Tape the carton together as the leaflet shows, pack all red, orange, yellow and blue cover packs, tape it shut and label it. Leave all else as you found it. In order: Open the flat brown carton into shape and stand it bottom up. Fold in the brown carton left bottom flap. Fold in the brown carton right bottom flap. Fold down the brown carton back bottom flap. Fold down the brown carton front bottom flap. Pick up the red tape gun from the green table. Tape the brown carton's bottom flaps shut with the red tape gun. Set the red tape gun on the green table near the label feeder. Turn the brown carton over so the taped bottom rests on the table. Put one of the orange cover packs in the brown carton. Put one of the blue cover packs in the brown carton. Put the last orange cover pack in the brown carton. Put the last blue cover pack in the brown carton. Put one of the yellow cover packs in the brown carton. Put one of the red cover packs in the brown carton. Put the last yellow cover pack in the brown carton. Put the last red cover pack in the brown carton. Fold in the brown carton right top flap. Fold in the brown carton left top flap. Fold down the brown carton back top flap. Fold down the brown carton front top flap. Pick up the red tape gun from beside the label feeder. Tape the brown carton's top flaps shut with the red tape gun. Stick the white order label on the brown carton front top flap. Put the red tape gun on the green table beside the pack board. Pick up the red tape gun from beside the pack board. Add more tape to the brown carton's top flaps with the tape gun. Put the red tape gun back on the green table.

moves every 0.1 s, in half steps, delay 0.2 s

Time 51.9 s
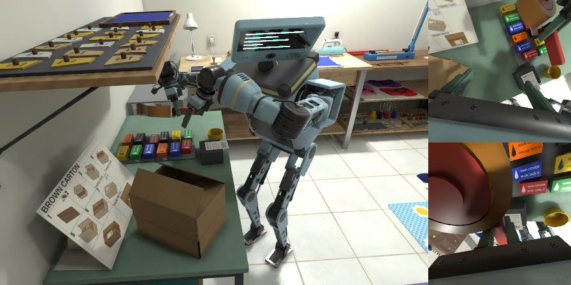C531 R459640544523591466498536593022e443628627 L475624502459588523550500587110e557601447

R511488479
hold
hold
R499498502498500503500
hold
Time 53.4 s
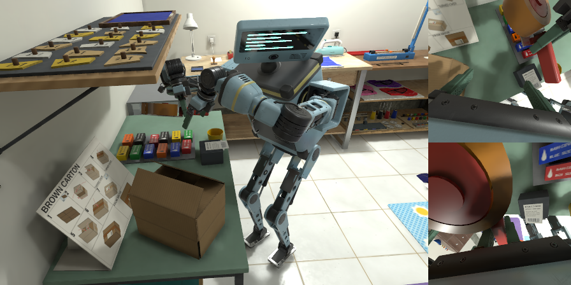C531 R467635531520589460501541591022e447628616 L477624499460588525553500585110e557601441

B505524484
R500498500 B505526483
B506528483
B506530482
B507532480
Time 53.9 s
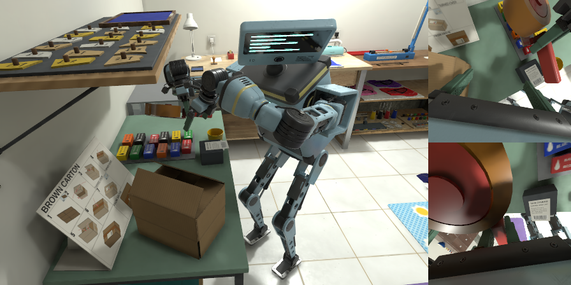C531 R472635526518589459506541591022e456628612 L479624493462588527557500582110e556601430

B507533479
B507535478
B507536477
B508537476
B508538476
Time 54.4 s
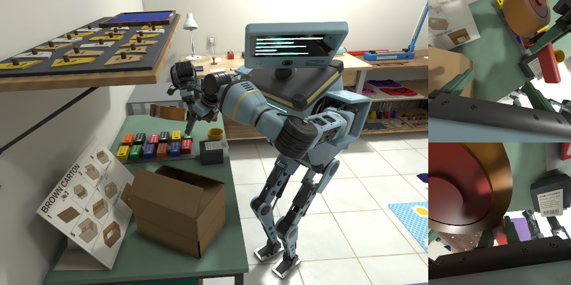C531 R477635518515589457513541590022e469628605 L482624485464588530564500577110e554601416

B509539476
B509540475
B509541474
B508540474
B508540475
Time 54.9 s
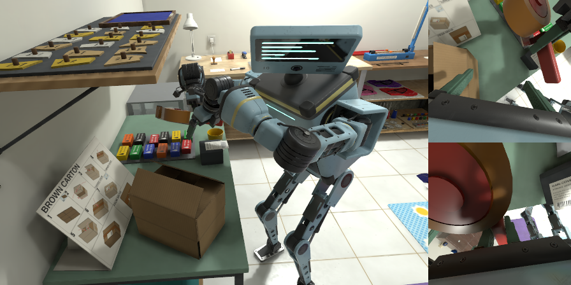C531 R482635509511589456521541589022e483628596 L484624475467588533570500571110e549601399

B509540475
B509540475
B508540475
B508539475
B508539475
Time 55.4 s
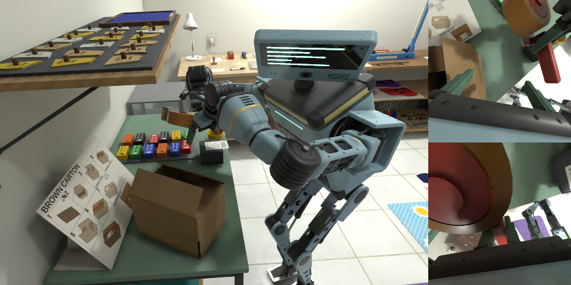C531 R487635498506589455529541586022e496628585 L486624464470588536577500564110e543601383

B508538476
B508537477
B508536478
B507534479
B507532480
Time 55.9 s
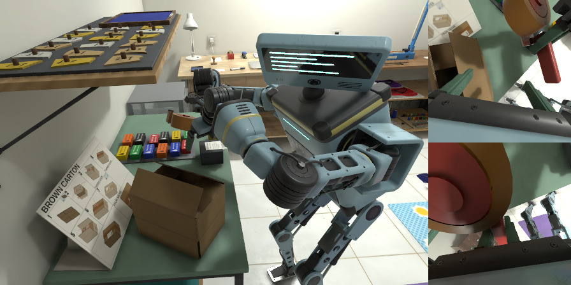C531 R491635488502589455537541583022e507628574 L487624454473588539582500557110e536601368

B507531480
B506529481
B505528482
B505526484
B505523486
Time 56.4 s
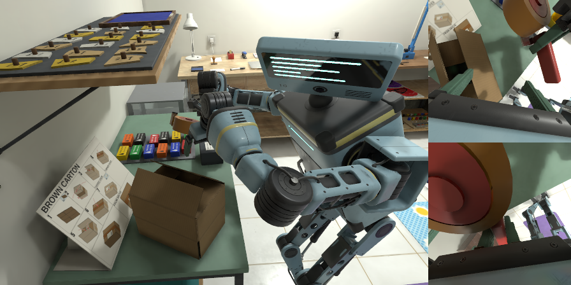C531 R493635479499589455543541580022e515628564 L486624446476588541586500551110e530601357

B504521487
B504519488
B504517489
B503514491
B502512493
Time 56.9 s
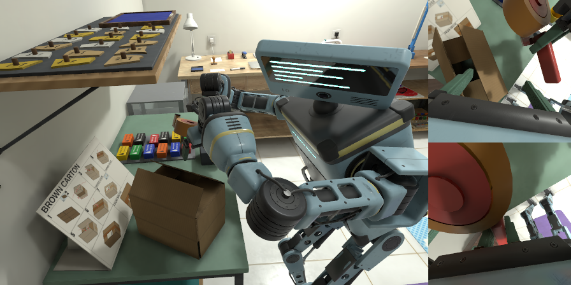C531 R494635473497589455547541578022e521628557 L486624440478588542589500546110e525601350

B501509494
B501506496
B501504497
hold
hold
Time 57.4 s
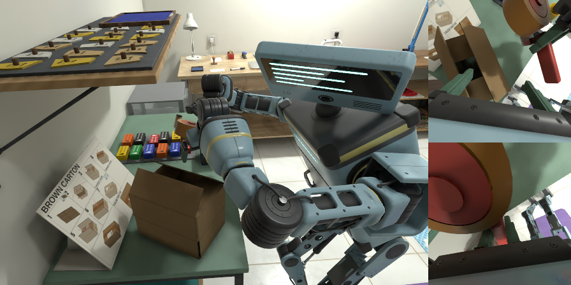C531 R495635470496589455549541577022e523628554 L486624438479588542590500544110e523601347

hold
R496496500497504501500 L496502495
R462490493481522500500 L468512471
R426482487463542499500 L444528446500498500500
R403478485452550494500 L448550451
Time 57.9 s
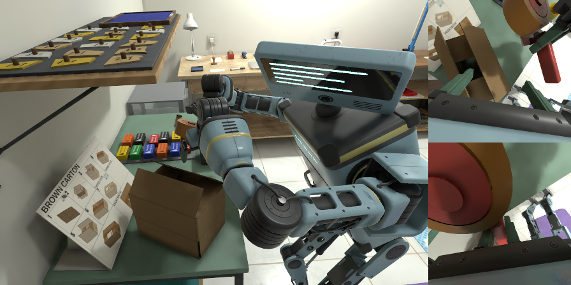C531 R494634470495588453552543574022e523628555 L485625437479588542590500544110e523602346

R395474484449550492500 L467568470500498500500
R389472486447546491500 L487574490
R385470485445544487500 L498572496
R380470485442540483500 L499568497
R380470485441536482500 L499564497
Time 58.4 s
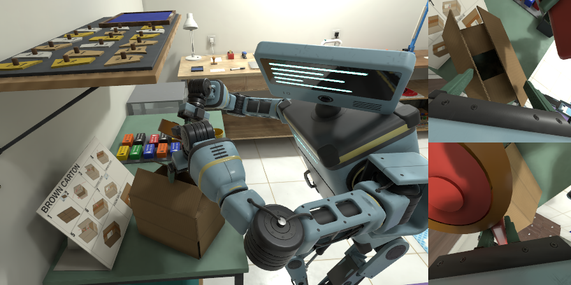C531 R467628466475561425578558522022e525637554 L475640429479588542589500545110e524612341

R377468485439532481500 L499556494
R376468487438528478500 L497544493
R378468488436522477500 L499532494
R382468489436518477500
R389470490435514476500 L499516497
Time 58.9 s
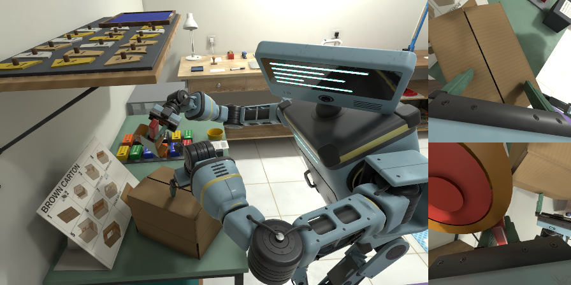C531 R435621462459521411587537469022e517646538 L475652428478588543589500545109e525618339

R398470491432510477500
R409476491435504479500
R426486490442500480500
R467516485462500489500
R503542483483500494500
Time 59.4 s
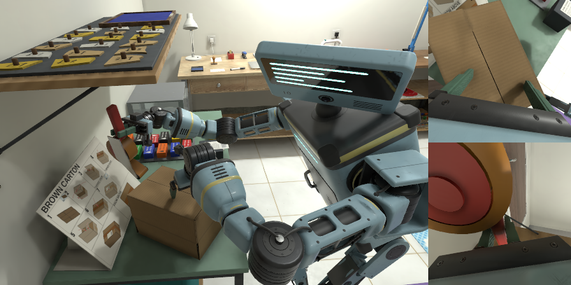C531 R408614459452478415588493452022e508646513 L475652428479588543589500545109e525618339

R514536490
hold
hold
hold
hold
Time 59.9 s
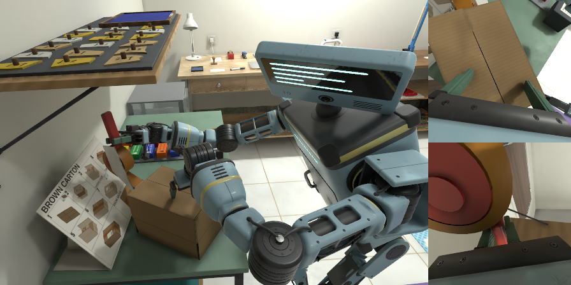C531 R408620457451470419587483454022e509652510 L475652428479588543589500545109e525618339

hold
hold
R497498498
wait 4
Re500492519
Re500486531
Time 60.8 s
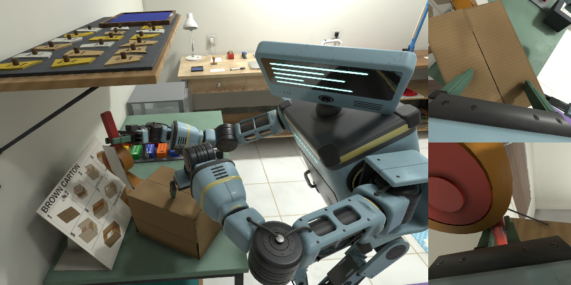C531 R407620457451470418587483454022e509651510 L475652428479588543589500545109e525618339

Re500482531
R498498499500500500500e499482528
Re499480528
Re500480523
Re500476523
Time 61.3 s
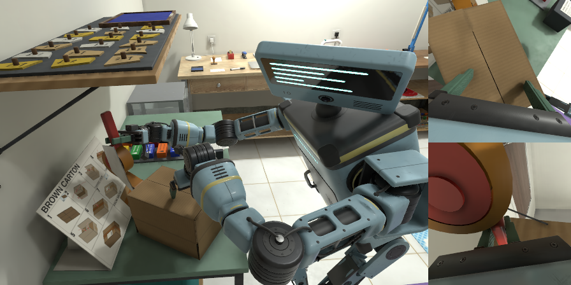C531 R407620457451469419587483454022e509647518 L475652428479588543589500545109e525618339

Re499474521
Re500476519
Re499476516
Re499474516
Re499474513
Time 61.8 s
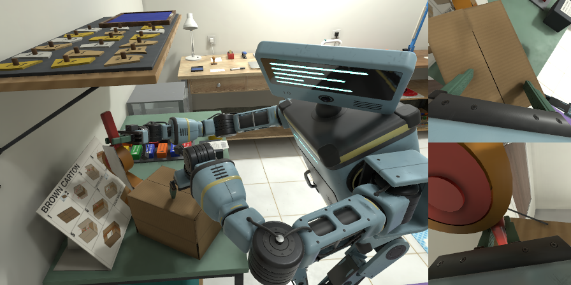C531 R407620457451469419587483454022e508641523 L475652428479588543589500545109e525618339

Re499472513
Re498474511
Re499474509
Re498470508
Re499470506
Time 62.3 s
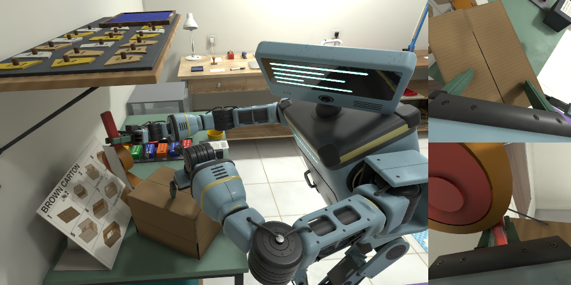C531 R407620457451469419587483454022e507634526 L475652428479588543589500545109e525618339

Re498472503
Re498470503
Re497470501
Re498470499
R498496499e498468496
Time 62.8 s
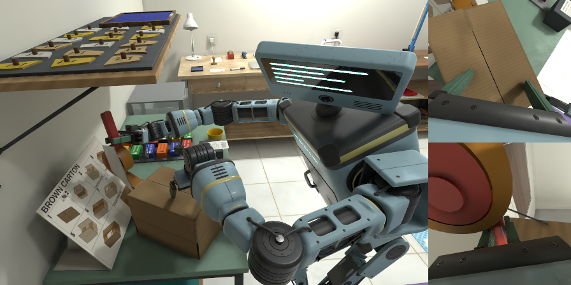C531 R407620457451469419587483454022e506626527 L475652428479588543589500545109e525618339

Re498468496
Re497468493
Re496468491
Re497470489
hold
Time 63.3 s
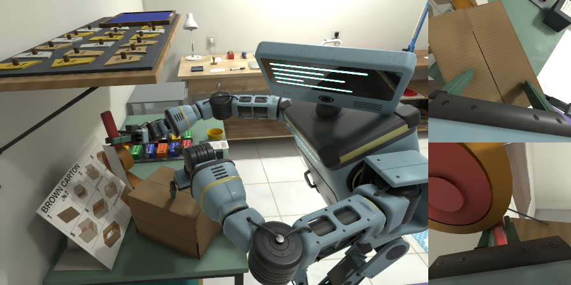C531 R407620457451469419587483454022e505618525 L475652428479588543589500545109e525618339

hold
hold
hold
R515498479503500499500
R531498461504498498500
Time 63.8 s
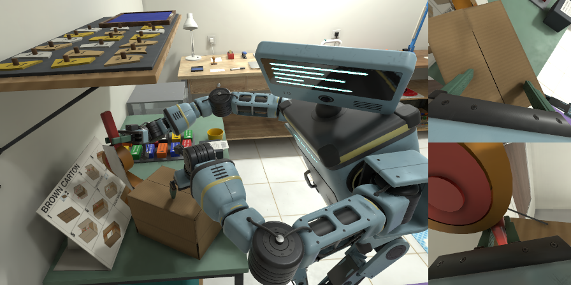C531 R407620457451469419587483454022e505616524 L475652428479588543589500545109e525618339

R532496463
R524500480
R512500491
hold
hold
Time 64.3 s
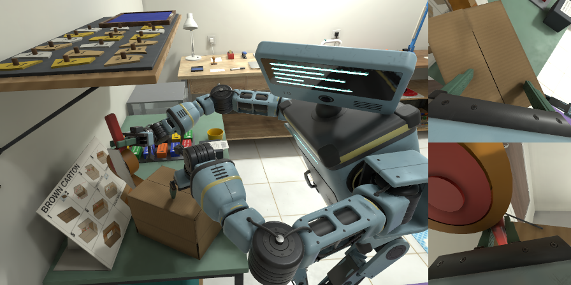C531 R414620450451471418587483454022e507614529 L475652428479588543589500545109e525618339

hold
R498500499498500499500
R501500498
R505500496
R506500494e504494505
Re502492501
hold
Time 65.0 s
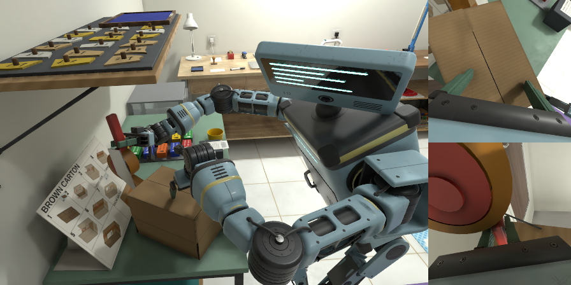C531 R415620450451471418587484454022e507614530 L475652428479588543589500545109e525618339

R502500497
R502498497
R502496497
R500482496
R499468497
R501460498
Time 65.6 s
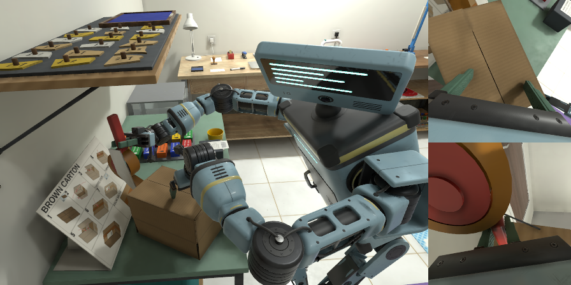C531 R415620450451471418587484454022e507613530 L475652428479588543589500545109e525618339

R502460497
R502458497
R502458497
R506460494498498499500
R514462490501498503500
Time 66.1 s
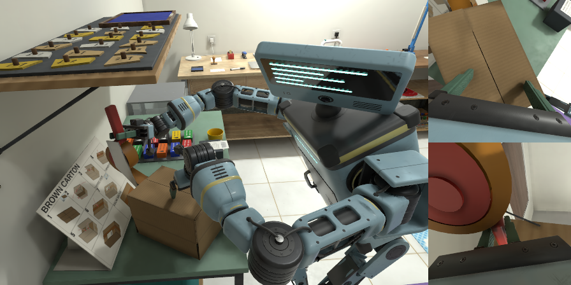C531 R415610450451471418587484454022e508608531 L475652428479588543589500545109e525618339

R524468484503500507500e510478514
R529472483505500510500
R534482479507500511500
R537492478508500514500
R529504483507500511500
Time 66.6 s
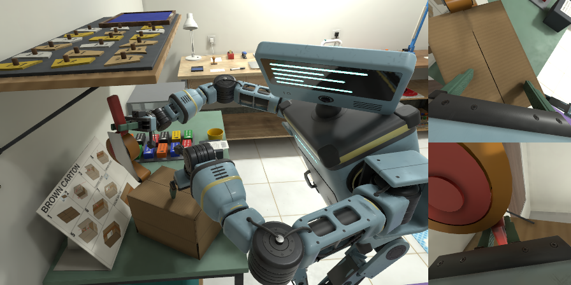C531 R421601447453471417588491454022e510604535 L475652428479588543589500545109e525618339

R519512488504500509500
R509510494
R502506497
R498506499502500501500
hold
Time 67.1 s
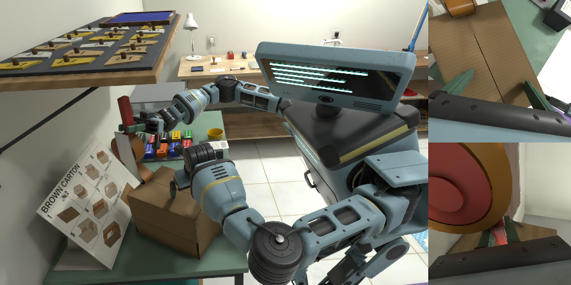C531 R427602443455470416588499453022e511605537 L475652428479588543589500545109e524618339

L498514496499500497460
L485512482510510495460
L472508466524520491460
L469508462531528488460
L472510466527532491460
L480512476521536496460
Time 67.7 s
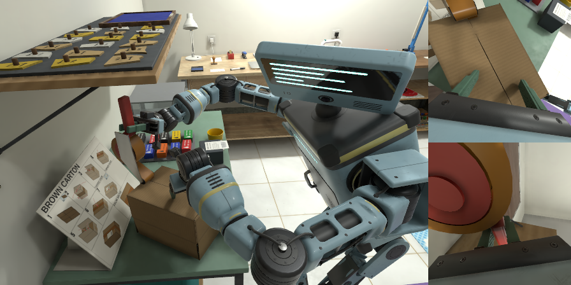C531 R427602443455470416588499453022e511605537 L471651424485582555594494535073e527624335

R504506498 L487512483515538502469
R526506485506500509500 L494514487512540507500
R547506473509500515500 L496514488512542507500
R559508466511498516500e508508517 L492514486511542509500
R559510466511498516500e508512517 L490514489509538508500
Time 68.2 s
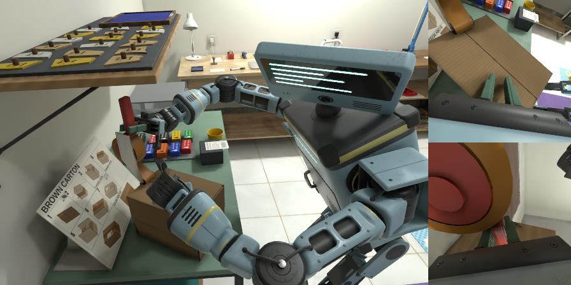C531 R431602441456470415588504453022e512606539 L467651419504571571600495499020e526630339

R557512465508500517500e506514513 L494514494505524503500
R560512464509500515500 L498514499500510500500
R561512462509500515500
R560512464509500515500
R559514466509498515500 L498514499
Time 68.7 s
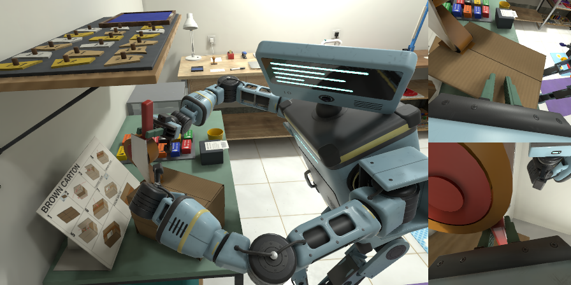C531 R447601432461471412586522454022e514609543 L466651417517566573597501477020e524631344

R559514466509498515500e501518503
R559520466509500515500e501512503
R559524466509500515500e498506496
R557530465509498515500e496500495
R556534466509498512500
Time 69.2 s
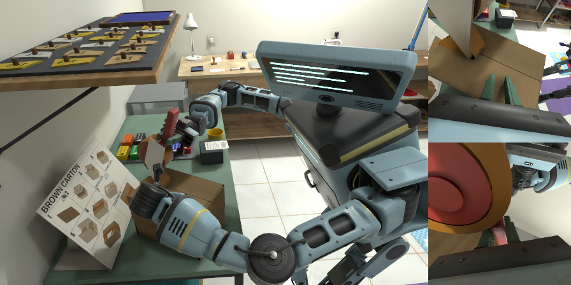C531 R463603424466473410581541457022e514613543 L466651417517566573597500477020e524630344

R556536466509500512500
R556534466509500512500
R556532466509500512500
R556532466507500511500
R556530466507498511500
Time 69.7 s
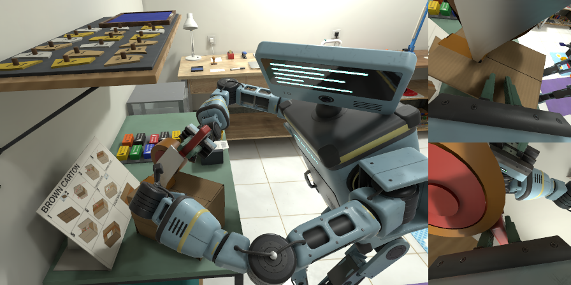C531 R479609415470477407571559462024e512608540 L466651417517566573597500477020e524631344

R556530466509498512500
R556528466508500514500
R557528465508500514500
R556526466508500514500
R555526468508500514500
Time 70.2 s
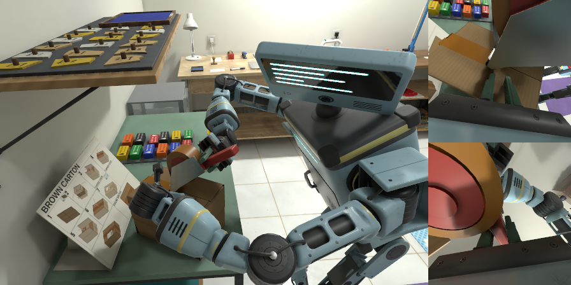C531 R494616407474481405560574469024e509602531 L466651417517566573597500477020e524631344

R555524468509500515500
R558524467509498515500
R558522467508498517500
R555524468508500517500
R555524468508500517500
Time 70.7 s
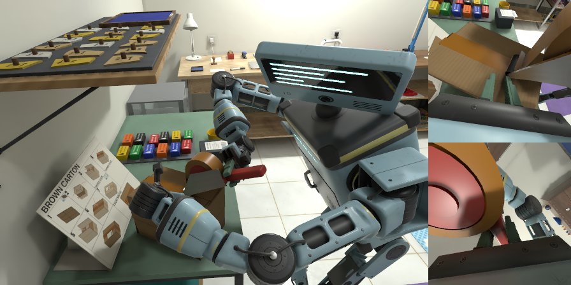C531 R510622398477486404547585477024e506596518 L466651417517566573597500477020e524631344

R555524468508500517500
R555524468508500517500
R555522468509500515500
R546516472507500511500e504480437
R537510478503498507500e505486449
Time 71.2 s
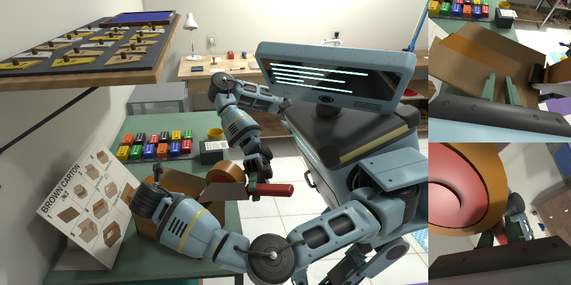C531 R525629390479491403531594484023e505592499 L466651417517566573597500477020e524631344

R530510481502498504500e505496458
R527510484503500507500e504504460 Le503498499
R518518490
R505522496
R493518503501500503500
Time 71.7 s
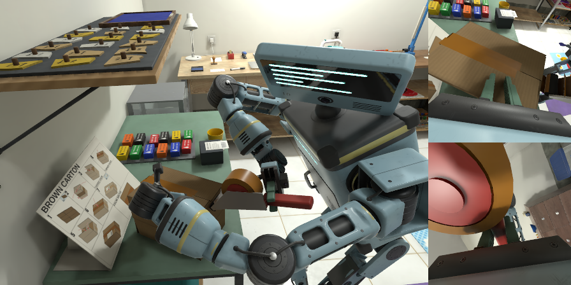C531 R535632385480493402525596488022e506592487 L466651417517566573597500477020e524630344

R487506506
R484500507502500504500
R487498506
hold
hold
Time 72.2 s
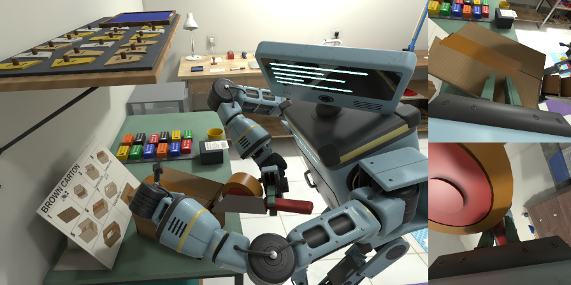C531 R533635386480493402524597489022e505594489 L466651417517566573597500477020e524630344

hold
R493500503
R491500504
R489500503
R491500504502502504500
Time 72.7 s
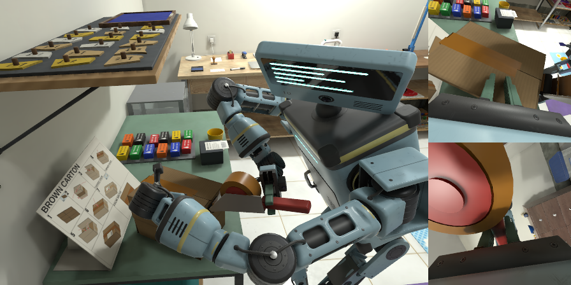C531 R533635386480493402524596488022e505594490 L466651417517566573597500477020e524630343

hold
hold
R493516500
R494532501
R494540501
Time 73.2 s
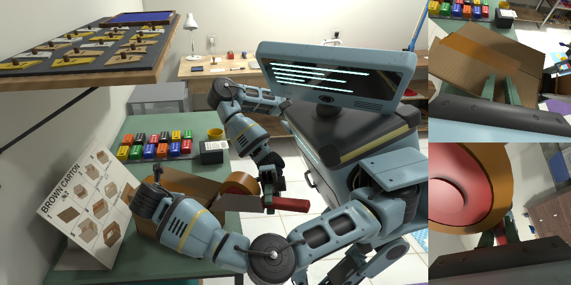C531 R532636386480493402524596488022e505595490 L466651417517566573597500477020e524630344

R494540501
R496540500
R492534502500500500500
R477500511492500486500
R458462523485500472500
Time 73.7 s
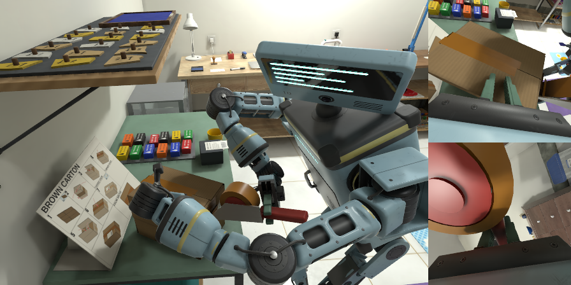C531 R532646386480493402525596488022e503604488 L466651417517566573597500477020e524630344

R446444530482500465500
R446442530480500464500e501500574
R445442527478502463500e503502568
R445440527478502463500e506500563
R447440529478500463500e508502564
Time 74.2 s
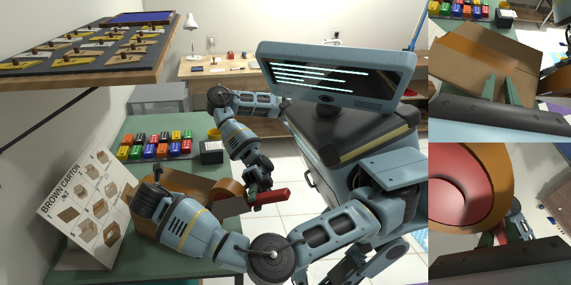C531 R520633393475483405555578472022e502606506 L466651417517566573597500477020e524630344

R456444525480500464500e508502552
R491452504488500478500e503490514
R529458483495500492500e499476471
R531448479498500496500e502460471
R512440491498500496500e507458493
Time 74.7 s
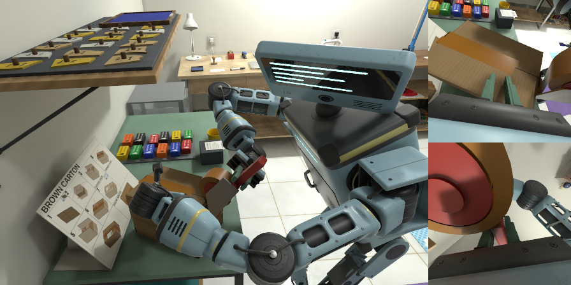C531 R515619396470477408573557462022e503604512 L465651417517566573597500477020e524630344

R499454502e507468504
R496488502e502490504
Re500498500
hold
hold
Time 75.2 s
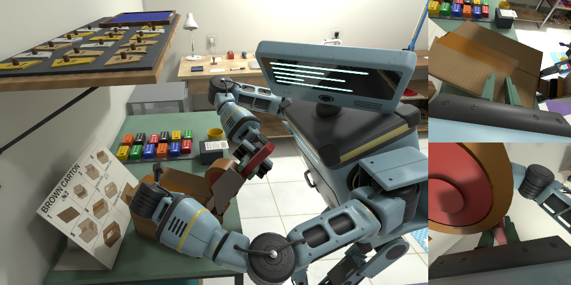C531 R517611395469476408574555461022e504599512 L466651417517566573597500477020e524630344

hold
hold
R497500501
R497500501500500500500
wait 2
Re501494498
Re506472490
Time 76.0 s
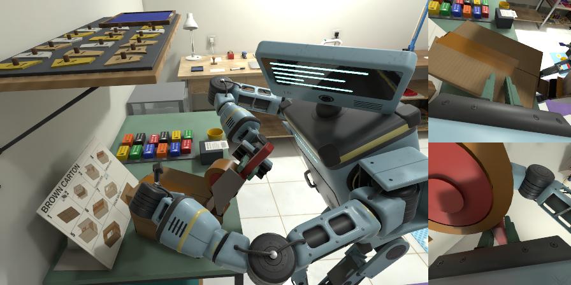C531 R517611395469476408574554461022e504599512 L466651417517566573597500477020e524630344

Re513446480
Re516434477
Re520436472
R498500499e522440469
Re518450478
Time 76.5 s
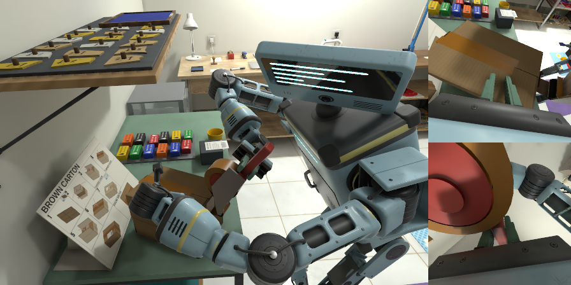C531 R517611395469476408574554461022e507587508 L466651417517566573597500477020e524630344

hold
hold
hold
R494462517501496503500e520470536
R487426537500494504500e536452574
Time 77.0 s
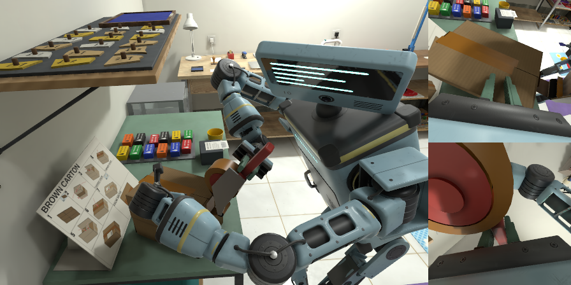C531 R517611395469476408574554461022e509581505 L466651417517566573597500477020e524630344

R462422550500494504500e539468597
R437444553e532494597
R415462554500500500500e524516590
R408470554498500496500e518530582
R405480552495500492500
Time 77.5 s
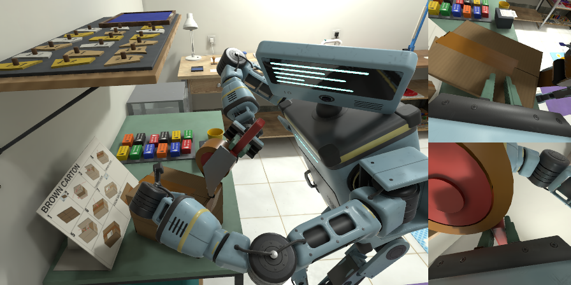C531 R507597405473475407575555464022e517577528 L466651417517566573597500477020e524630344

R403486551495502490500
R401488550494502487500
R401488550494500487500e501548536
R400490551495500490500e500542526
R400490551493502489500e498536518
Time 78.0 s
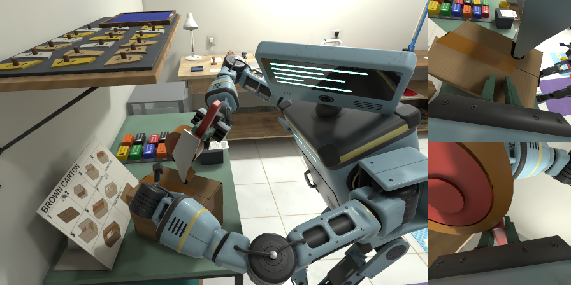C531 R482592419471473408580545461022e518590542 L466651417517566573597500477020e524630343

R401492550492502486500e498522508
R402494548492500486500e495508497
R402500545492500483500e491498485
R400504544491500480500e488494478
R401506542489500479500e485494472
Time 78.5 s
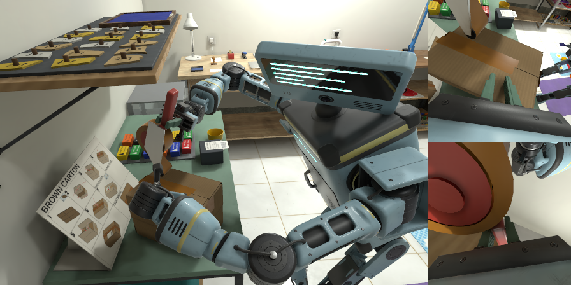C531 R455590432467471410585532459022e517594543 L466651417517566573597500477020e524630344

R400504544489502479500e481498467
R400506544489502479500e478500460
R399506546489500479500e476506455
R401512542488500478500e471516447
R405524540489502479500e469536448
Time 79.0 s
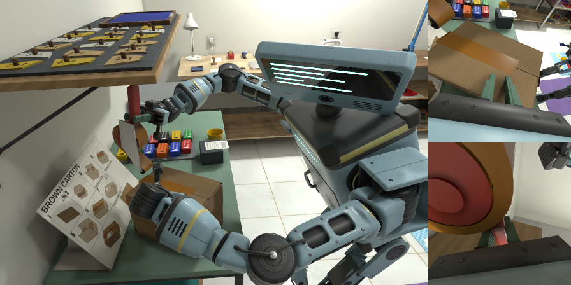C531 R429592444461470413590511457022e512594533 L466651417517566573597500477020e524630344

R414544536488502481500
R426564532488502481500
R444576522491502485500
R463578515493502489500
R482578506495502492500
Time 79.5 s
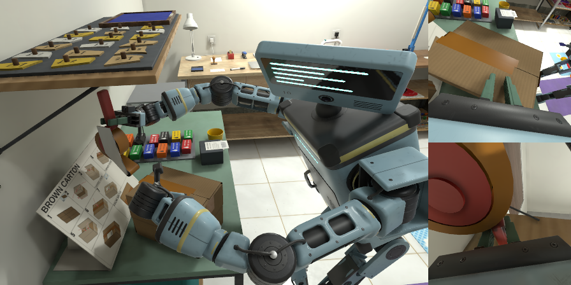C531 R407604453456470416590490457022e504608519 L465651417517566573597500477020e524630344

R498572499
R504544498499500497500
hold
hold
hold
